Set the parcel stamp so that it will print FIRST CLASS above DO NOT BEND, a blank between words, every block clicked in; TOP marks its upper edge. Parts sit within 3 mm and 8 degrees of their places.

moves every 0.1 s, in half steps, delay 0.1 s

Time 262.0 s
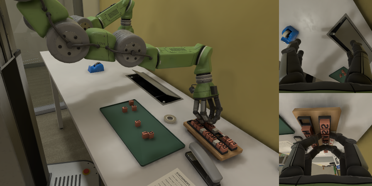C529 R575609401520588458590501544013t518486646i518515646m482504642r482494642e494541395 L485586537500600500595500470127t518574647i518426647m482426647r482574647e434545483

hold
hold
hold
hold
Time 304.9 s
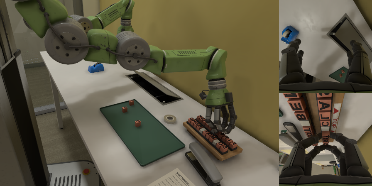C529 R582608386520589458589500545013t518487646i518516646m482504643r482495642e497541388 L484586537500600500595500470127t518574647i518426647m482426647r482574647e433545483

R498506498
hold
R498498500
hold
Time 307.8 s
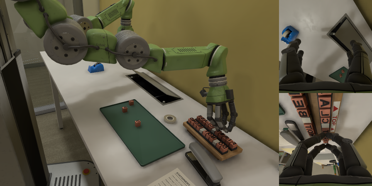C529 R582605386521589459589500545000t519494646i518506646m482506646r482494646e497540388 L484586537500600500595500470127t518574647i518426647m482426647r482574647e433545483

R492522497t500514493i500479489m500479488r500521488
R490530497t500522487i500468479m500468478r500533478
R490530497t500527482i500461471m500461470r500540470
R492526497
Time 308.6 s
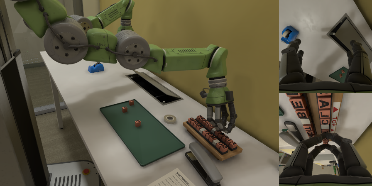C529 R583606386520589459589500545000t518496645i518505645m482504646r482495646e497540388 L485586537500600500595500469127t518574647i518426647m482426647r482574647e434545483

R494494497
hold
hold
hold
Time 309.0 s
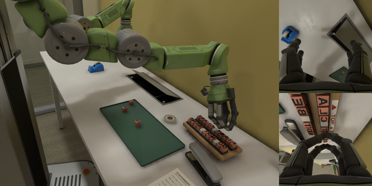C529 R583603387521589459589500545000t518496645i518505645m482504646r482495646e497539388 L484586537500600500595500470127t518574647i518426647m482426647r482574647e433545483

hold
R500500498t500521486i500468478m500467477r500532477
Rt500515491i500476486m500476485r500524485
Rt500508496i500486493m500485492r500514492
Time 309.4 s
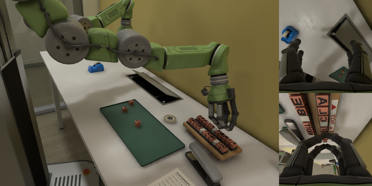C529 R583604387520589458589500545000t518496645i518505645m482504646r482495646e497539388 L485586537500600500595500470127t518574647i518426647m482426647r482574647e433545483

Rt500501499i500496498m500496497r500504497
Rt500499499i500499499m500499498r500501498
R498482500t500495500i500504501m500503500r500497500
R498450500t500479503i500521503m500521503r500480503
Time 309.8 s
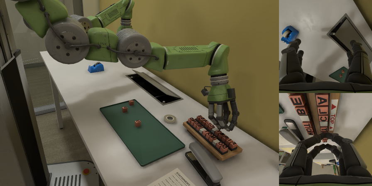C529 R583603386520589458589500545000t518493645i518506646m482506645r482493645e497539388 L484586537500600500595500470127t518574647i518426647m482426647r482574647e433545483

R496430500502500500500t500462503i500540503m500540503r500460503
R494430499504500502500t500460500i500542500m500543500r500458500
R492438499506500503500t500474498m500529498r500471498
R494444499506500503500t500489498i500514498
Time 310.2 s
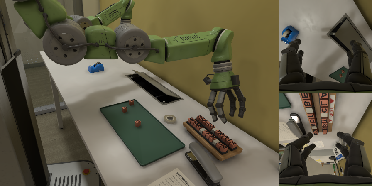C529 R583590387520590460589500545075t518453648i518544648m482544648r482456648e497535388 L484586537500600500595500470127t518574647i518426647m482426647r482574647e433545483

R492452499507500505500t500498499i500504499m500504499r500496499
R492460501507500505500
R492468501507502505500t500501500
R490474501507502505500r500501500
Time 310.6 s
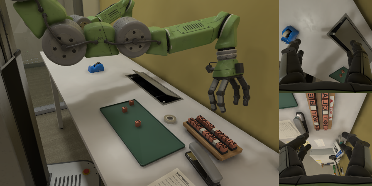C529 R582581387518592465589500545088t518448646i518552647m482552647r482448647e497531387 L484586537500600500595500470127t518574647i518426647m482426647r482574647e433545483

R490480501510500503500m500499500
R490488499510500503500t500501500i500499500
R492494499509500505500r500501500
R492498501509500505500
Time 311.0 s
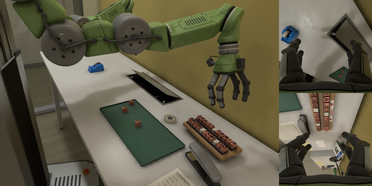C529 R580577388515595471589500545087t518449646i518551647m482551647r482449647e497528385 L484586537500600500595500470127t518574647i518426647m482426647r482574647e433545483

R492500503509500505500
R490500501507500505500
R490500501507500505500
R490500501510500503500
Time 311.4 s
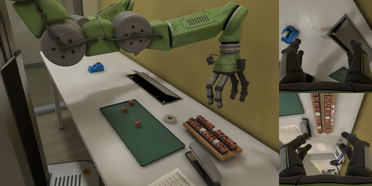C529 R578578389511597477589501545086t518449646i518551647m482551647r482449647e497527384 L484586537500600500595500470127t518574647i518426647m482426647r482574647e433545483

R490500501510502503500
R490500501509502505500
R490500501509500505500
R490500501510500503500
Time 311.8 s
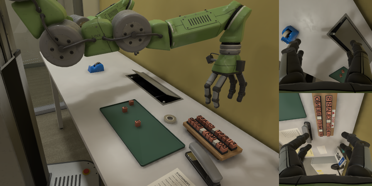C529 R576578389508598483590500544086t518449646i518551647m482551647r482449647e497526382 L484586537500600500595500470127t518574647i518426647m482426647r482574647e433545483

R490502501508500503500
R490500501507500505500
R492498501509500505500
R492498501510500503500
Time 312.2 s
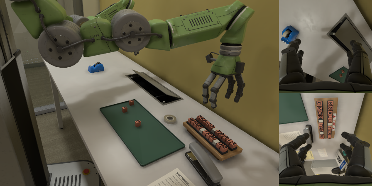C529 R575578390505599489590501545086t518449646i518551647m482551647r482449647e496525381 L484586537500600500595500470127t518574647i518426647m482426647r482574647e433545483

R492500501508500503500
R494500499506500503500
R496500500
R496500500502500500500
